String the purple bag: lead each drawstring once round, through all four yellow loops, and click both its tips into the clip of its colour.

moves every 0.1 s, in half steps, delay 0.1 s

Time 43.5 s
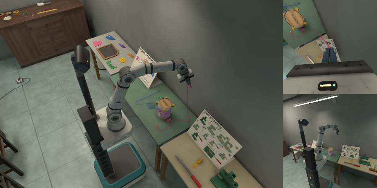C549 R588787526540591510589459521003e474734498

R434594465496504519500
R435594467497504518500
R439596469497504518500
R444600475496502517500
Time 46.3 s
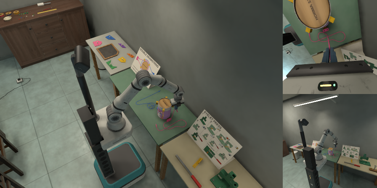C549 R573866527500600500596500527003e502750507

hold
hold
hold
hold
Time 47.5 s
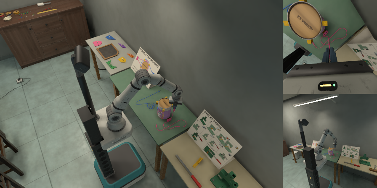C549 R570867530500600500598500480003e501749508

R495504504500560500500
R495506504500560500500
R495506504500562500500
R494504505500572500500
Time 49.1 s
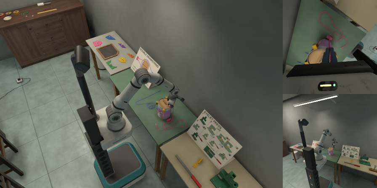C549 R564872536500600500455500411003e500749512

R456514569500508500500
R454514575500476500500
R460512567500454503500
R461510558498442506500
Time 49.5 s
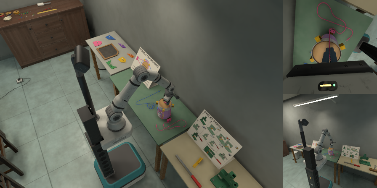C549 R556875549500600499448499415003e498750518

R462508554494440508500
R460508553490440507500
R460508550487442508500
R460508546483444510500
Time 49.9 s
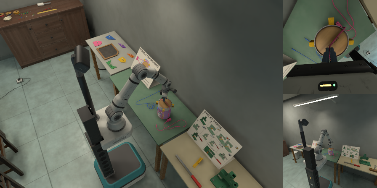C549 R548877560497600494487494401003e496752526

R460508543480446511500
R459506540478446507500
R459506540475446504500
R458506539474446502500
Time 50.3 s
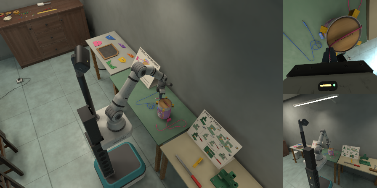C549 R540878569496598479527481405003e493755536

R461508538474446499500
R463510535473448496500
R468510531475448490500
R485514521482448485500
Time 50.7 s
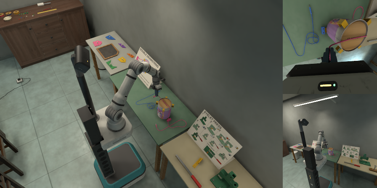C549 R532880576508592462559465427003e487759547

R503518510488446479500
R518522496492448473500
R527522490498448469500
R533524489502448470500
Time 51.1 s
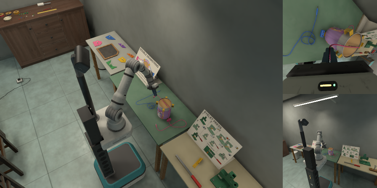C549 R531883579535585460575449457003e481760553

R531522488504450473500
R519516491504468483500
R507506497502486494500
hold
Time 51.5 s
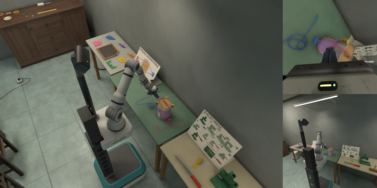C549 R537888577560577477574436481003e480760553

hold
R500498497
hold
hold
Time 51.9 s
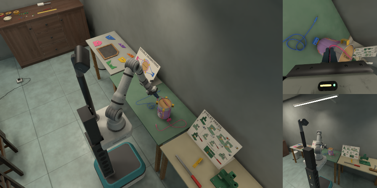C549 R537888577561577478574436482003e480760553

R500500500
hold
hold
R499498487501498491500
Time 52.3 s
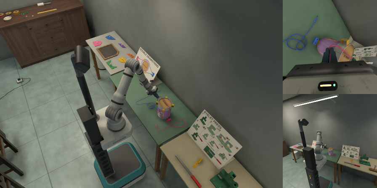C549 R537888577560577478574436481003e480760553

R497496473503494478500
R494496467502492472500
R492498470499494477500
R492502473498498486500
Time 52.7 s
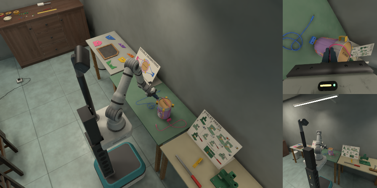C549 R537887572570569481567428483003e479760554

R493504475497500490500
R495506477
R494508481500500497514
R496506488500500500506
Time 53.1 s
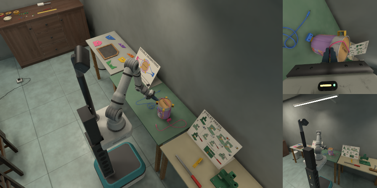C549 R535888567575563481561422485003e479761555

R499502494
R501500498500502500500
hold
hold
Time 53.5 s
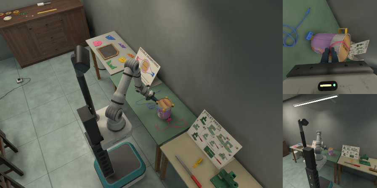C549 R535889566575563481561422484008e479762555

hold
hold
hold
R487490505500500503500
R474480509503500507500
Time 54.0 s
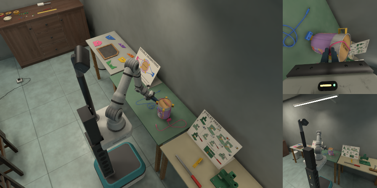C549 R535889566575563481561422484008e479762556

R466476510503498510500
R468478504503500510500
R476488483501500508500
R483496461501500506500
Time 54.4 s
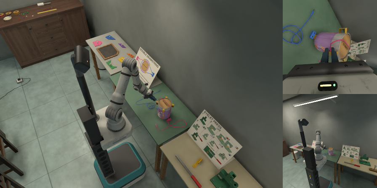C549 R529885567572567482565426483008e474757552

R493500465
hold
hold
hold
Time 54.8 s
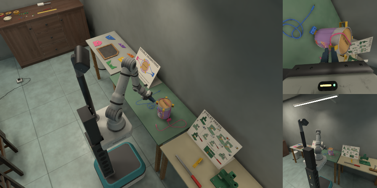C549 R527884562570569483567428483008e474754549

R494500474
R492500453499500502500
R503506458
R517512480500500497500
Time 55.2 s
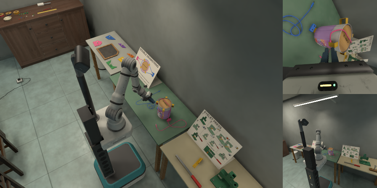C549 R526884557570569482567428483008e475753548

R522518493498500496500
R521518498498500496500
R518514496500500497500
R514512498
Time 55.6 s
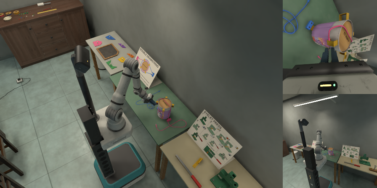C549 R530887554571568482566427484008e479756549

R507508497
R503502500
hold
R500500500500500497492
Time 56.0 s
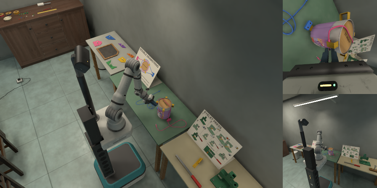C549 R532889554572567482566426484008e481758550

R500500500
R500500500500500500500
hold
hold
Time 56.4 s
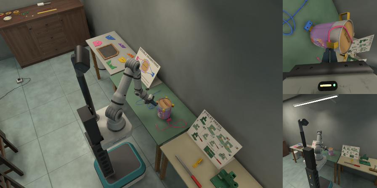C549 R532889554572567482565426484003e481758550

hold
R494498484496506519500
R489496467494514540500
R484492457494516550500
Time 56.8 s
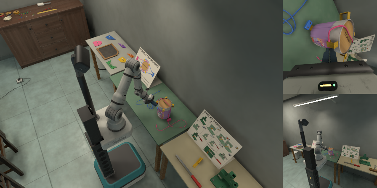C549 R532889553569570480568428484003e481757549

R484488457493512551500
R488480455494500550500
R495472448498486545500
R503462443504470532500
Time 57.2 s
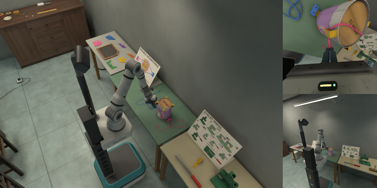C549 R529887544539588472587455481003e483749535

R508454444508458523500
R508454447509454519500
R510456451507456517500
R512460455506458516500
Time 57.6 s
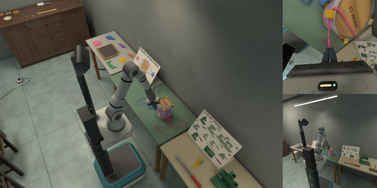C549 R530878533527595484596474503003e480740517

R511462456504460515500
R510462455503460517500
R512458452503458520500
R513454448502452521500
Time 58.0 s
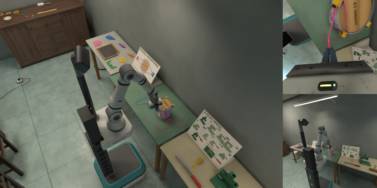C549 R532870524518598495594484529003e475735505

R514450446501450523500
R510450444500448524500
R509462460500462517500
R504482481
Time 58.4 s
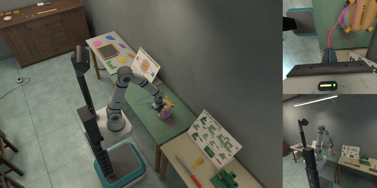C549 R535860513503600500581497559003e472733497

hold
R500500500
hold
hold
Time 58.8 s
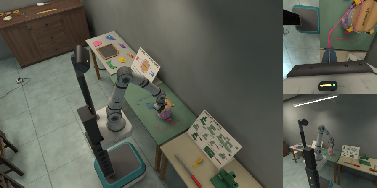C549 R535858511500600500576500565003e472733496

hold
R509522529
R517544556
R524556573499498502500
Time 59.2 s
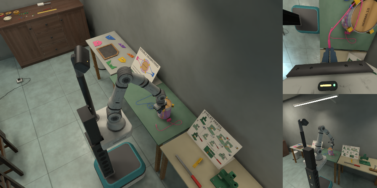C549 R536859512500600500576500565003e473733497

R524554573
R522552569
R520552568
R519550563
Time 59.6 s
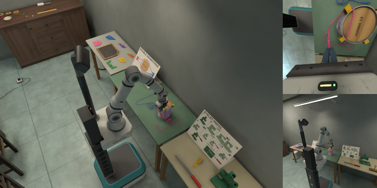C549 R540871527499600499575501566003e486740506

R517548552501500498500
R514540532501494498500
R513530519501488498500
R520516514500480500500
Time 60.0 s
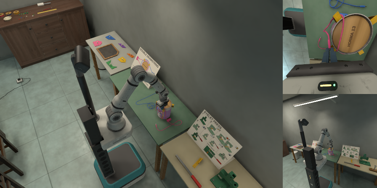C549 R544881537500600499575501567003e495746514

R526506518500472500500
R529500521500468500500
R531500522500468500500
R531502522501466498500
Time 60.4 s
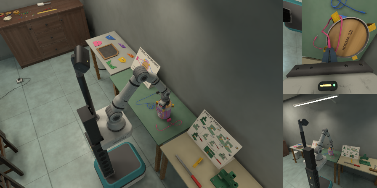C549 R549882541499600499561501579003e498749517

R528500522500462500500
R528500522500458500500
R530500524500458500500
R529500521501458498500
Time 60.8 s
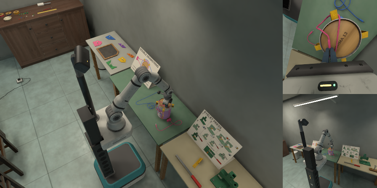C549 R555883546500600499538501592003e501753519

R528500520500460500515
R518500513500474500511
R507500505500490500500
hold
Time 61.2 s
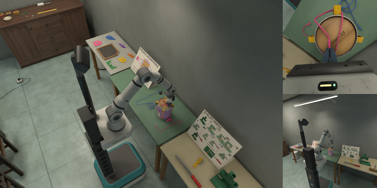C549 R560883549499600499513501599006e504755521

R499500502
hold
hold
hold
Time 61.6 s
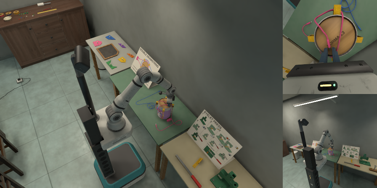C549 R560883550500600499513501599014e504755521

R498488499500514500500
R497476500500532500506
R493478500500562500500
R490490500500586500500
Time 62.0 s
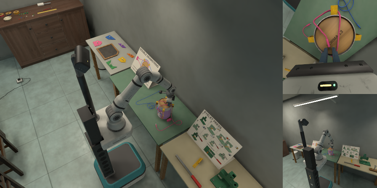C549 R560880550500600499523501597014e503754520

R489498502500600500500
R489500502500606500500
R489500502500608500500
R489500502500606500500
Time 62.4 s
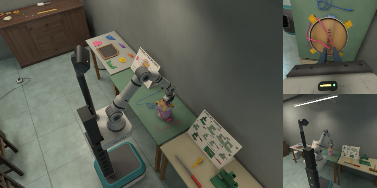C549 R558879550500600499578501563020e501753520

R489500502500606500500
R487500501500606500500
R487500501500608500500
R490500500500608500500
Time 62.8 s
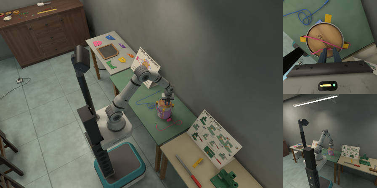C549 R555879550500600499600500492020e500752520

R490500500501606498500
R489500502501606498500
R489500502500606500500
R489500502500608500500
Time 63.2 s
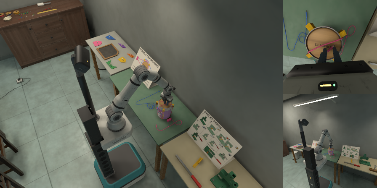C549 R553879550500600500567500426020e499751520

R490500500500608500500
R490500500502600501500
R493500500502564501500
R497500500500526500500
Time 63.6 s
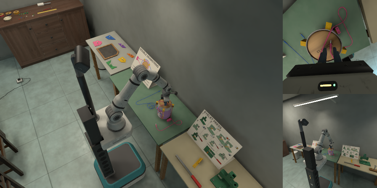C549 R551879551500600500499500400020e498751521

hold
hold
R487502494500490500504
R477506491501482498500
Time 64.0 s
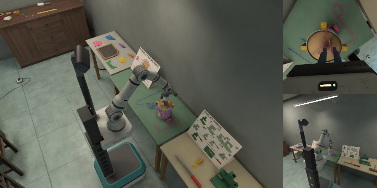C549 R551879551500600499487499401020e498750521

R477512491501484498500
R489514495500492500497
R497512498
R500506500
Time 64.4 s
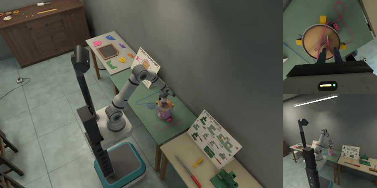C549 R547882549500600500497500400024e497750520

hold
R500500500500500500479
hold
hold
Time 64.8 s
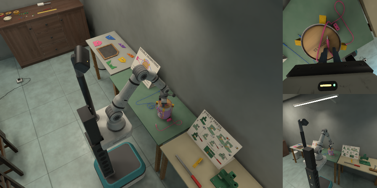C549 R547882549500600500497500400012e497750521

hold
hold
hold
hold
